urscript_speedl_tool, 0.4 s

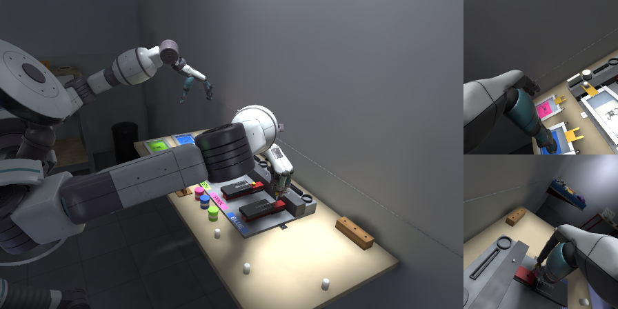R 192 646 971, 1 100 0, 50 -1 -87, 2, tips 22 41 153, 25 72 155, 9 56 78. L -150 493 1498, 0 100 0, -86 0 -51, 119, tips 22 14 152, 30 -130 154, 6 -130 154. Base. Camera 1616, 2 46 89, 100 -4 0

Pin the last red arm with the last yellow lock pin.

speedl(in_tool([0.002, -0.024, 0.037, -0.14, 0.02, 0.00]), a=5) # right
rq_move(255) # right
set_thumb([0.000, 0.000, 0.000]) # right
set_index([0.000, 0.000, 0.000]) # right
set_middle([0.000, 0.000, 0.000]) # right
speedl(in_tool([0.000, 0.000, 0.000, 0.00, 0.00, 0.00]), a=5) # left
rq_move(0) # left
set_thumb([0.000, 0.000, 0.000]) # left
set_index([0.000, 0.000, 0.000]) # left
set_middle([0.000, 0.000, 0.000]) # left
set_base([0.000, 0.000, 0.000])
